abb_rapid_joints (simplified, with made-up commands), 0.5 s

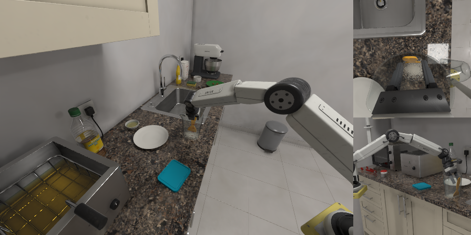R joints -18 55 63 -35 50 79, 746 123 106, 39 -33 -86, -65 -76 0, 40. Camera 192 448 554, 76 -30 -58, -37 -93 0
MoveAbsJ [-18.3,55.3,63.1,-34.8,50.0,78.6], v10, fine, tool0;
g_MoveTo 39.7;

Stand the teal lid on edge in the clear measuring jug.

MoveAbsJ [-20.7,44.9,66.1,-30.6,56.7,73.9], v200, fine, tool0;
